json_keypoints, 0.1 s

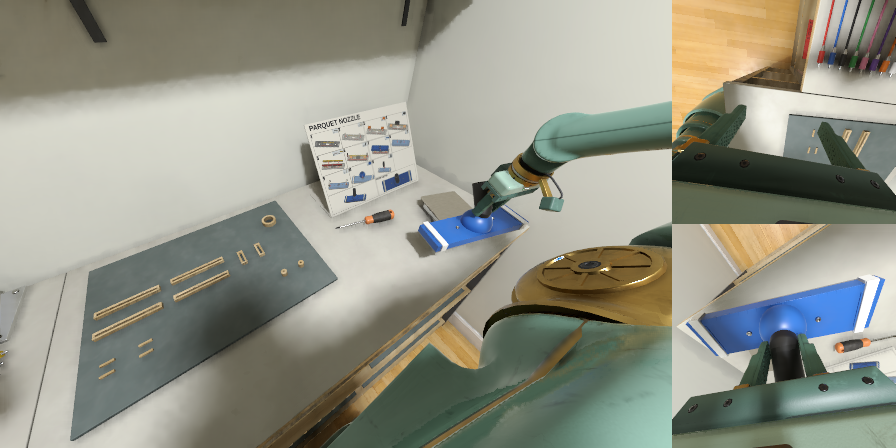R 275 -613 152, 25 -8 -97, 31 95 0, 38. L 409 353 161, 1 0 -100, 99 -15 0, 100. Base. Head -37 44. Camera 155 -52 521, 57 -43 -70, -60 -80 0
{"right": {"points": [245.2, -603.3, 268.1, 265.4, -640.9, 152.2, 283.8, -585.4, 152.2]}, "left": {"points": [408.2, 352.6, 281.5, 468.3, 343.6, 161.8, 349.3, 361.8, 161.2]}, "base": [0.0, 0.0, 0.000], "head": [-0.642, 0.771]}

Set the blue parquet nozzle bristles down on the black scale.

{"right": {"points": [244.7, -601.3, 270.1, 266.4, -634.9, 154.3, 282.0, -587.9, 154.1]}, "left": {"points": [407.7, 354.7, 281.0, 468.0, 345.4, 161.3, 348.9, 363.6, 160.6]}, "base": [1.6, -27.0, -0.031]}
